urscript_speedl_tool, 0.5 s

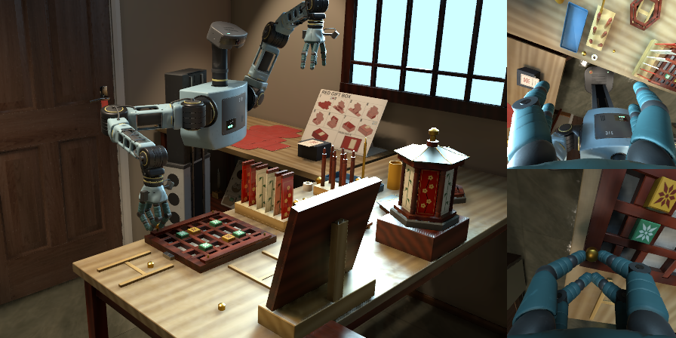R -304 707 1620, -3 100 -5, 86 0 -51, 13, tips 19 -14 131, 19 15 131, -19 6 130, -19 -6 130. L 233 262 2146, 0 100 0, -44 0 -90, 112, tips 19 66 131, 19 -66 131, -19 -66 131, -19 66 131. Base. Camera 765, 0 30 95, 100 -2 0

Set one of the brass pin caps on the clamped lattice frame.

speedl(in_tool([0.001, -0.001, 0.014, 0.00, 0.00, 0.00]), a=5) # right
rq_move(226) # right
set_thumb([0.000, -0.017, 0.005]) # right
set_index([0.000, 0.028, 0.010]) # right
set_middle([0.000, 0.023, 0.011]) # right
set_ring([0.000, -0.024, 0.011]) # right
speedl(in_tool([0.000, 0.000, 0.000, 0.00, 0.00, 0.00]), a=5) # left
rq_move(0) # left
set_thumb([0.000, 0.000, 0.000]) # left
set_index([0.000, 0.000, 0.000]) # left
set_middle([0.000, 0.000, 0.000]) # left
set_ring([0.000, 0.000, 0.000]) # left
set_base([0.000, 0.000, 0.000])
